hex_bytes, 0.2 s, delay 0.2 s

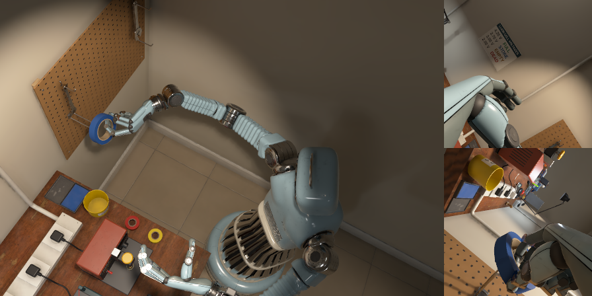R -177 1333 698, -95 8 31, -30 13 -95, 12, tips 16 74 127, 26 102 127, 7 103 127, -10 64 58, -22 63 51. L 49 1117 203, -16 -9 98, 99 -6 15, 108, tips 16 -23 126, 25 -155 127, 7 -155 127, -11 -156 122, -28 -156 103. Camera 1637, 16 90 41, 98 -18 0

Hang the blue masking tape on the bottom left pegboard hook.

8767F49238017A37F0FFF8008008008008008008008008008008008008008008008008007FF800800800000800800800800800800800800800800800800800800800
